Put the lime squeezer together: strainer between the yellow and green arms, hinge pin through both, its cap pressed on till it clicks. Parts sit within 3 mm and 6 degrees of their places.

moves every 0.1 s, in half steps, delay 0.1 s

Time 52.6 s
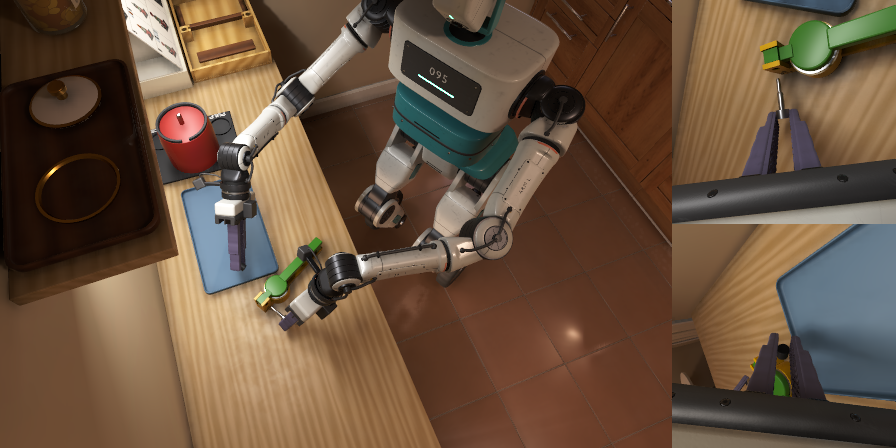C562 R437761360496573431520568571016e469734472 L468766327452587489558541571016e573712355

R520522449497522462500 L500500500
R515518465498516474500
R509516481499508488500
R503508492498504496500
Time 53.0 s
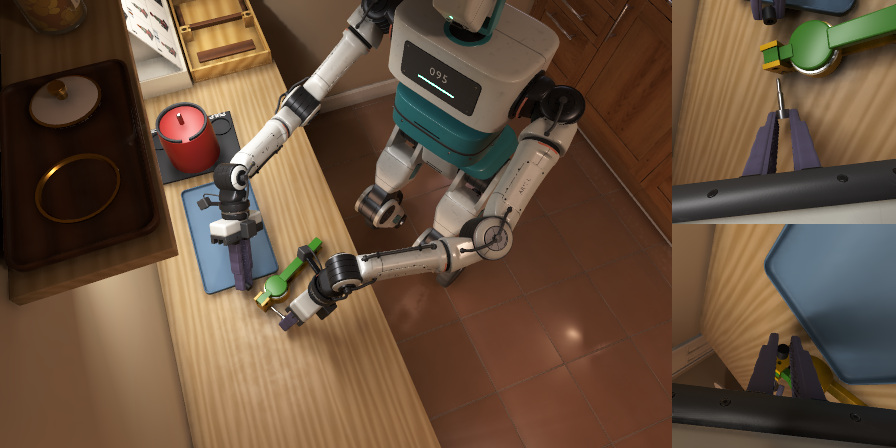C562 R442766348506571430551559563016e474731461 L468766327452587489558541571016e573712355

hold
R500500500
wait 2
R502500498 L498500502
R504500496 L496500504500500498500
R506500494 L491500507
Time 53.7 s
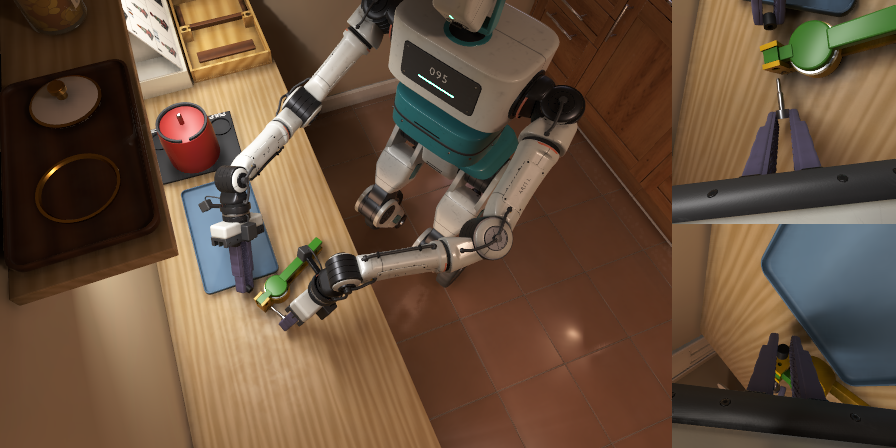C562 R442766348506570429552559562016e474731460 L468766327452587489558541571016e572712355

R506500494500498500500 L487498511
R506500494 L485498511
R506500494 L483500513
R504500494 L481500515
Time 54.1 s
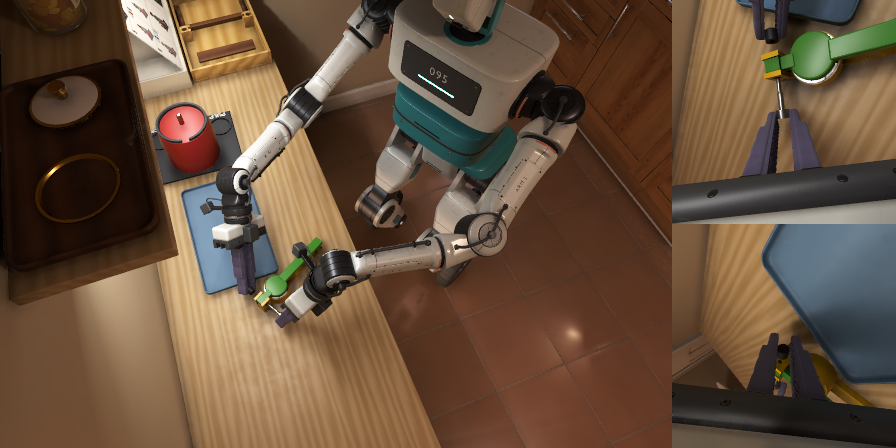C562 R444766346506570429551559563016e475731459 L465766329453588489558540571016e569711357

R502500496 L483498513
R504500496 L483498515
L483500513
R504500496 L483500515
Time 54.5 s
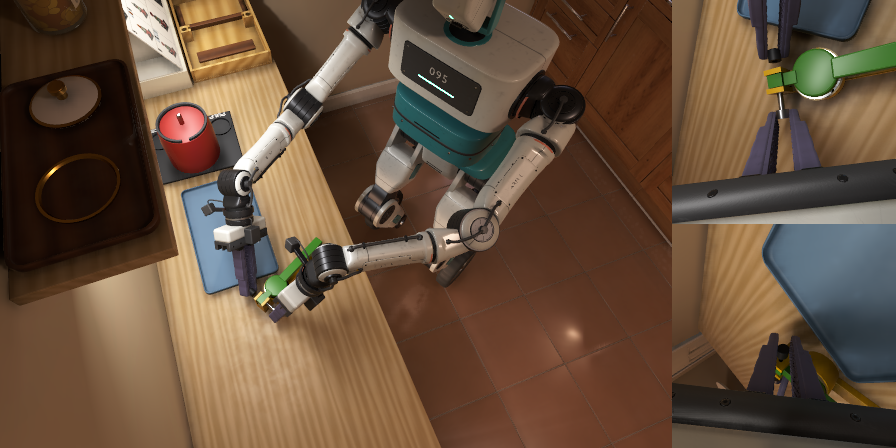C562 R444766345506570429551559563016e475730459 L462766332453588489558540571016e566710359

R506500496 L485500513
R508498495 L487500511
R509500493 L492500505
R509500493
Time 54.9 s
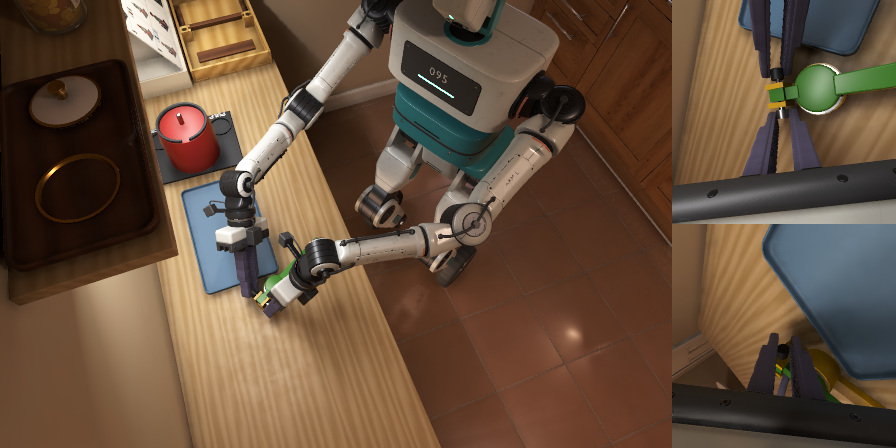C562 R446766345506570429551559563016e476731458 L458766335453588489558540571016e562709362

hold
R504500498
L498500504
hold
hold
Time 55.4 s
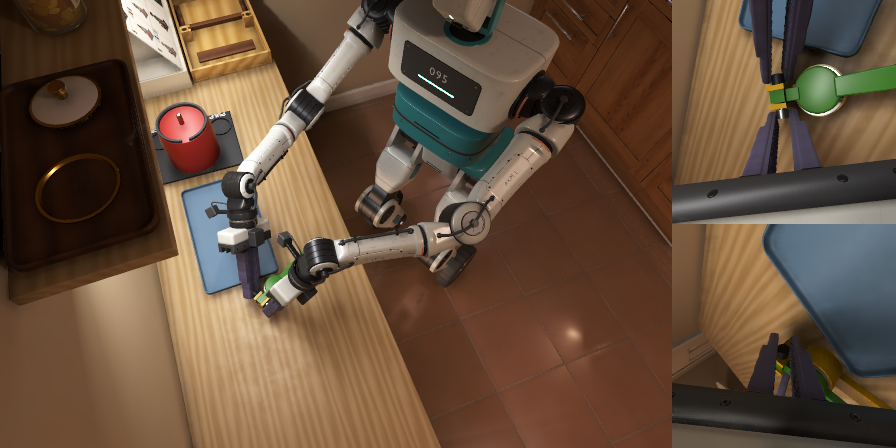C562 R447766344506570429551559563016e476731458 L458766335453588489558540571016e562709362

R502500498500500500510 L498498504500500500510
R502500498500500500509 L498498504500500500507
hold
hold
hold
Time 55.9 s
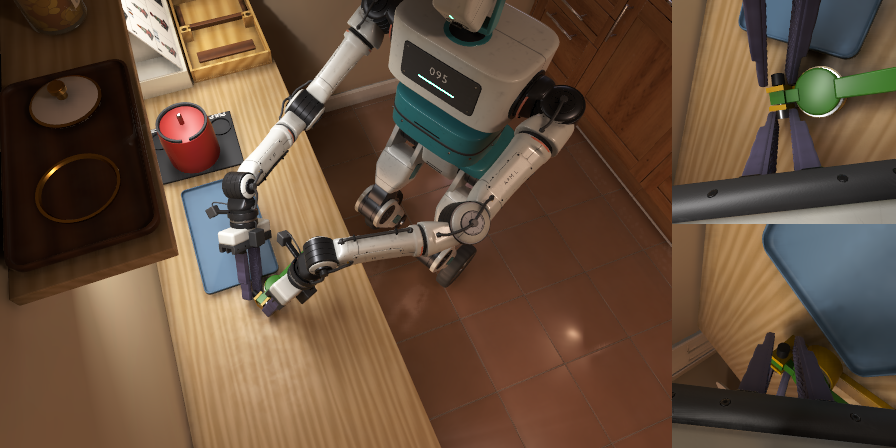C562 R447766343506570429551559563025e476731458 L458766336453588489558540571024e562709363

hold
hold
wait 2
R499494508 L506490500
R499484516500498500500 L516478501500500500527e518494479
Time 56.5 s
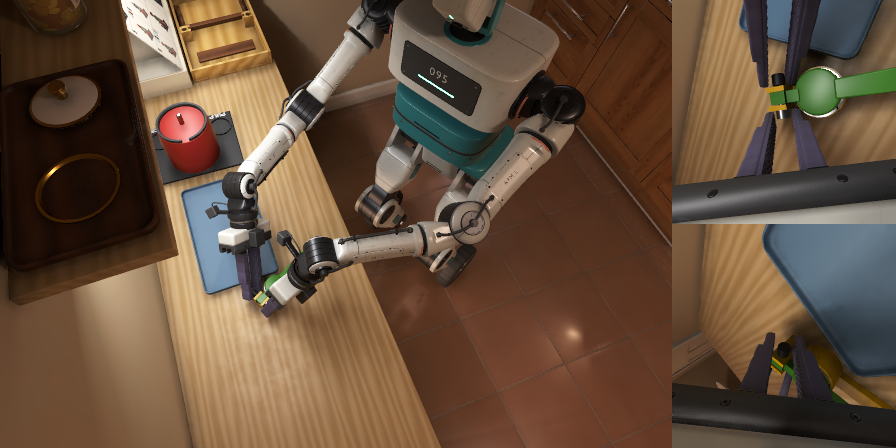C562 R447766343506570429551559563025e476731458 L458766335453588489558540571023e562709363

R500476524504492506500 L532462498e539492465
R502472526507486515500 L551452494e557490454
R505476520510476525500 L569450485e568494451
R507484513516468531540 L582456478
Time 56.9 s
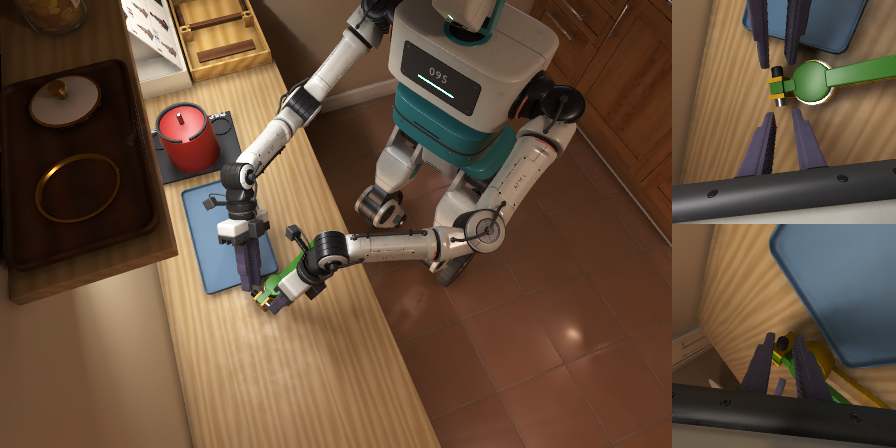C562 R447761348506572431545560567025e474731461 L464758335453587488558541571031e570708355

R510490507518466535540 L584464474
R512492501517466537540 L578472473
R512494495517464537540 L558482480
R513496493515464537523 L535492486
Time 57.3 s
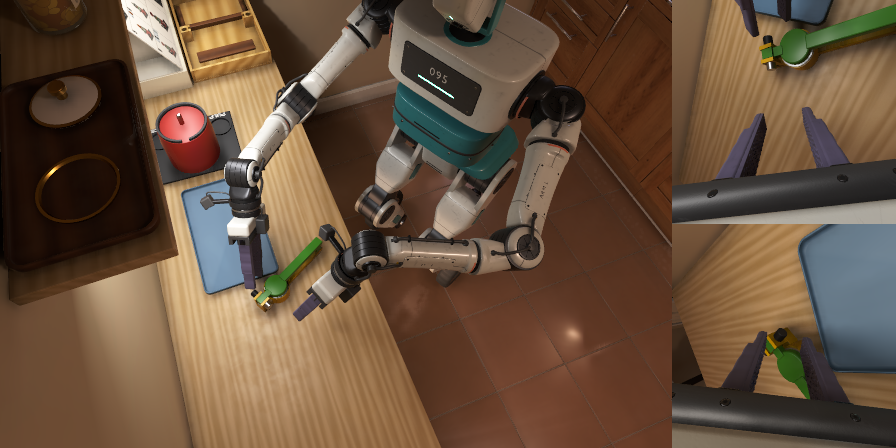C562 R449759350501581441510558581057e471725458 L482750330453587488558541571050e587708347

R511500491515464537500 L517496493
R511502489518464535500
R509500489518466535500
R509500489515466537500
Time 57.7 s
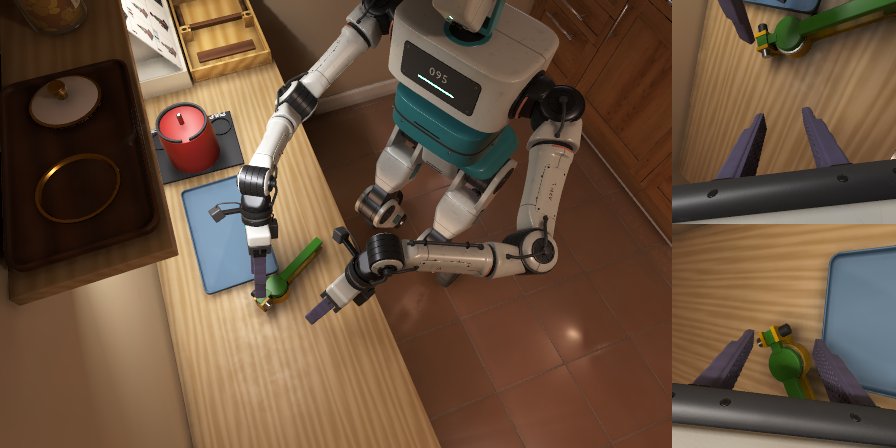C562 R451758348494586450476547585080e472718452 L487748328453587489558541571050e591708345

R507502488515464537500
R509502487517464537500
R507502486516466535500
R507502486514468533500
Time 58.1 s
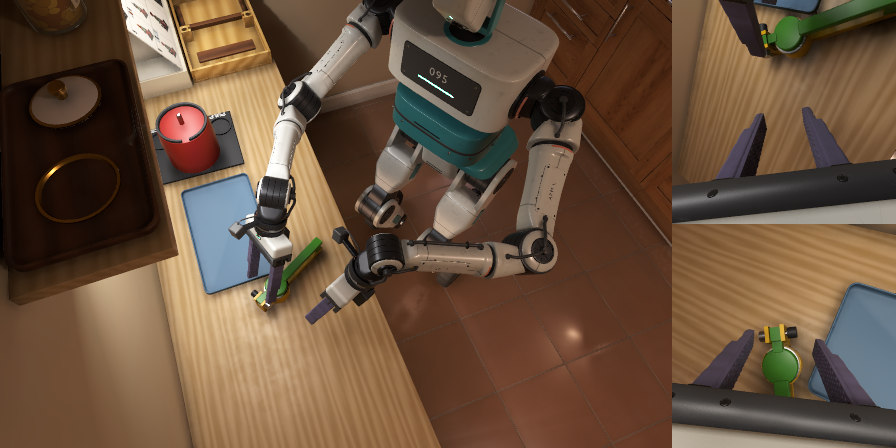C562 R453759345479589459439521576080e475713447 L487749328453588489558540571050e591708345

R505502490512476527500
R504502494509484517500
R500500498503492508500
hold
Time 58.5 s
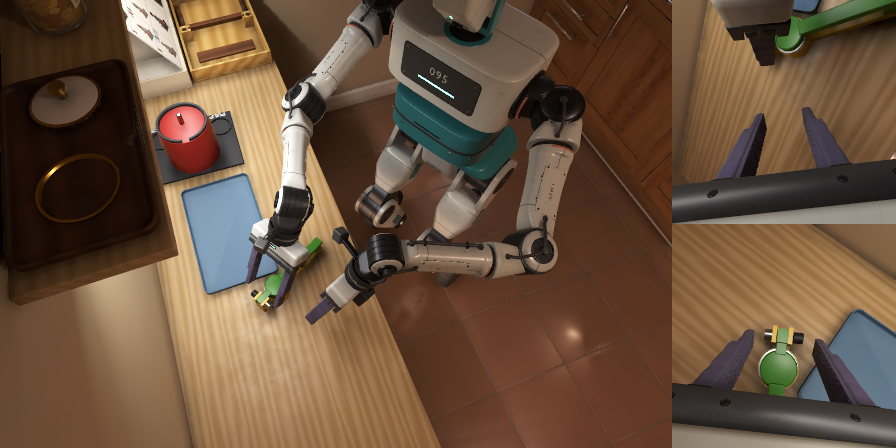C562 R454759343469587462423501564080e478711443 L487749328453588489558540571050e591708345

hold
R498510496
R495520492
R491532487
